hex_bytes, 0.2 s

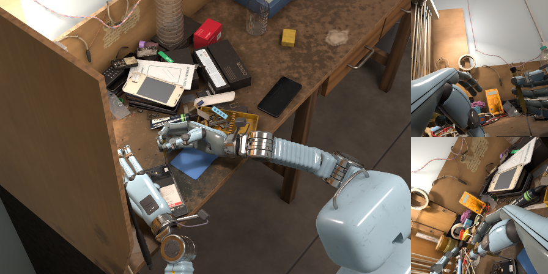R -99 1288 977, -81 -7 -58, -57 29 77, 5, tips 18 76 127, 24 94 124, 7 100 128, -11 108 123, -28 111 106. L -161 1323 919, -11 59 80, 60 68 -43, 108, tips 15 -30 126, 25 -155 128, 6 -155 127, -9 -63 72, -21 -61 62. Camera 2145, 0 79 61, 100 0 0

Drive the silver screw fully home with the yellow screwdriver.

80B7F87F459D8C27DCFFF800800800800800800800800800800800800800800800801800801800800800000800800800800800800800800800800800800800800800
